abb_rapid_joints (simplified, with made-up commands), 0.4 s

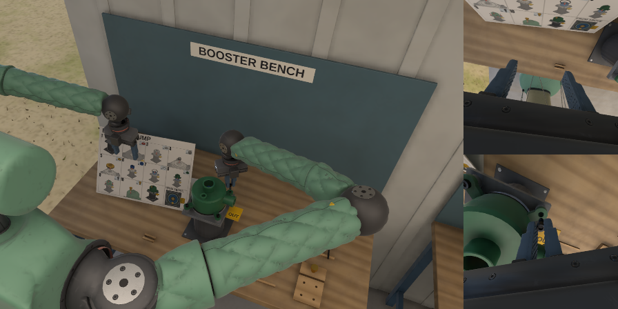R joints 97 52 -111 115 -94 74 -154, 695 -239 976, 0 0 -100, 60 -80 1, 12. L joints 101 47 -106 125 91 -79 77, 617 145 1062, 0 0 -100, -1 -100 0, 68. Torso joints 752. Base. Camera -151 -510 1997, 68 22 -70, 34 -94 4
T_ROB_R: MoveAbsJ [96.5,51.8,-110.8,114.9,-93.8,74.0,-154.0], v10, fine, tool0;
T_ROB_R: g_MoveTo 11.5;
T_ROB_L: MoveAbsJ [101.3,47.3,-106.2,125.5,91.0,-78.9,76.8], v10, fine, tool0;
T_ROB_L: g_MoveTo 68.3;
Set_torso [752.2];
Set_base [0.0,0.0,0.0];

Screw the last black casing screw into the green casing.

T_ROB_R: MoveAbsJ [95.4,51.5,-110.9,114.1,-94.1,73.2,-154.5], v40, fine, tool0;
T_ROB_R: g_MoveTo 0.0;
T_ROB_L: MoveAbsJ [101.2,47.3,-106.2,125.4,91.0,-78.9,76.7], v10, fine, tool0;
